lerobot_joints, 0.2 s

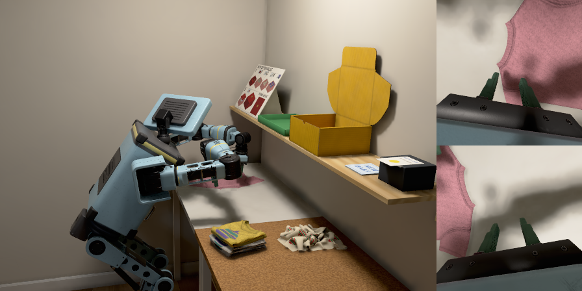R joints 132 9 -86 110 -93 91 100, 422 43 883, 18 6 -98, 2 -100 -5, 45. L joints 138 27 -101 78 103 -93 -130, 592 172 878, -7 6 -100, 1 100 6, 44. Torso joints 290. Base. Camera -78 -1991 1636, 24 94 -25, 97 -24 1
{"right_j1.pos": 131.6, "right_j2.pos": 9.2, "right_j3.pos": -85.8, "right_j4.pos": 109.9, "right_j5.pos": -92.5, "right_j6.pos": 91.4, "right_j7.pos": 100.0, "right_grip.pos": 41, "left_j1.pos": 137.5, "left_j2.pos": 26.8, "left_j3.pos": -100.8, "left_j4.pos": 78.1, "left_j5.pos": 103.4, "left_j6.pos": -93.0, "left_j7.pos": -130.3, "left_grip.pos": 40, "t1.pos": 290.3, "forward.pos": 0.0, "left.pos": 0.0, "turn_left.pos": 0.0}

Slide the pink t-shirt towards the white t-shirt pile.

{"right_j1.pos": 131.2, "right_j2.pos": 3.9, "right_j3.pos": -87.1, "right_j4.pos": 105.8, "right_j5.pos": -95.7, "right_j6.pos": 90.0, "right_j7.pos": 101.5, "right_grip.pos": 41, "left_j1.pos": 136.0, "left_j2.pos": 23.6, "left_j3.pos": -101.2, "left_j4.pos": 70.9, "left_j5.pos": 102.9, "left_j6.pos": -93.6, "left_j7.pos": -134.2, "left_grip.pos": 40, "t1.pos": 292.9, "forward.pos": 0.0, "left.pos": -0.2, "turn_left.pos": 0.0}
